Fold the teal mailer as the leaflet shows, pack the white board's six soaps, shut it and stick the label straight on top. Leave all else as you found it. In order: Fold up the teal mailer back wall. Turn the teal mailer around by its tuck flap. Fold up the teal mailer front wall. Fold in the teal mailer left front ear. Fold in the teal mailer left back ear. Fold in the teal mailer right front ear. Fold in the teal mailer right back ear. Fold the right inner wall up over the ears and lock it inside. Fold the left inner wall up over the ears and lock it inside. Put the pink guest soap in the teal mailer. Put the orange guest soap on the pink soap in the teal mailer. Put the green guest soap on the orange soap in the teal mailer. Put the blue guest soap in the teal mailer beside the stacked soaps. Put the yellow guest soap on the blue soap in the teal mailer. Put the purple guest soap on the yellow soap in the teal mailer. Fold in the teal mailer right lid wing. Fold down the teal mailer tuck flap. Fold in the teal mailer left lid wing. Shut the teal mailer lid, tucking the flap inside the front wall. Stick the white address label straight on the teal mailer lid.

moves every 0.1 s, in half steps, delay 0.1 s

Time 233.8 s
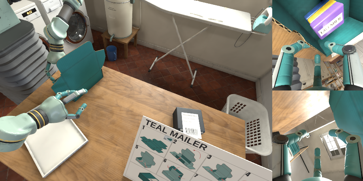C554 R445619325549541577472424559064t500461646i535520646m465520647e346593290 L398648372489586450580478444040t500528646i524486646m476486647e422564461

L496498503t500496500i496502500m504503500
Lm505503500
Lt500496500i496502500m505503500
Lt500496500i496502500m505503500
Lt500496500i496502500m505503500
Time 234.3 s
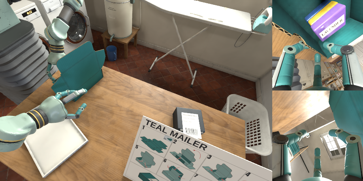C554 R445619325549541577472424559064t500461646i535520646m465520647e346593290 L398648372489586450580478444031t500524646i520488647m481489647e422565461

Lt500496500i496502500m505503500
Lt500496500i496503500m505503500
Lt500496500i496503500m505503499
Lt500496500i496503500m505503499
Lt500496500i495502500m505503500
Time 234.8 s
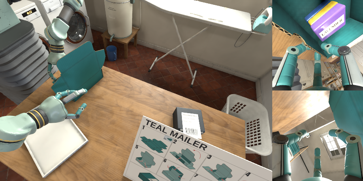C554 R445619325549541577472424559064t500461646i535520646m465520647e346593290 L398648372489586450580478444016t500517646i515492647m488493647e422565461

Lt500496500i495502500
Lt500496500i495503500m504502500
Lt500496501i495503500m505503500
Lt500496500i495504499
Lt500501500i494504499m501501500
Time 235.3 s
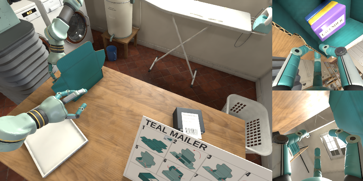C554 R445619325549541577472424559064t500461646i535520646m465520647e346593290 L398648372489586450580478444005t500512647i509494648m493496647e422564461

Lt500494497i492505495m508505495
Lt500484491i481512486m520512485
Lt500474484i473517475m529517474
Lt500474482i471518472m531518471
L502496496500496500500t500474483
L506496492498492499500i472518474
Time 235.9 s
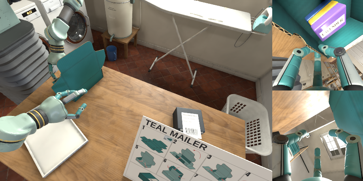C554 R445619325549541577472424559064t500461646i535520646m465520647e346593290 L398648372489586451580478444000t500510646i505496645m495497646e422565461

L511496487498488499500
L512496484499484497500
L515498483501482498500
L516498481500482500500
L516496481498482499500
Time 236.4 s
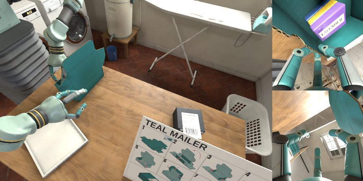C554 R445619325549541577472424559064t500461646i535520646m465520647e346593290 L402648368494586450586478453000t500510646i504496645m495497646e422566458

L518496482498480499500
L517496484499480497500
L516498486501482498500
L509502491
Ri500500501 L504506497
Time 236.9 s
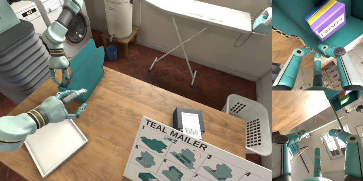C554 R445619325549541577472424559064t500461646i535520646m465520647e346593290 L406648364501586450591478464000t500510646i504496645m495497646e422568456

L499506502498498499500e500504496
L499506502e500504496
hold
hold
Ri499501500
R497500505
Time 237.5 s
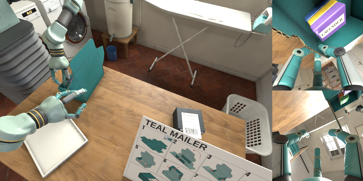C554 R445619325548541577472424558063t500461646i535520647m465520647e346593291 L406648364502586449591478465000t500510646i504496645m495497646e422568455

R490512515499494497500 L499508502
R481522524498490495500
R473522529498490495500 L499510502
R465514525i501500499
R462506524499508497500i502500499
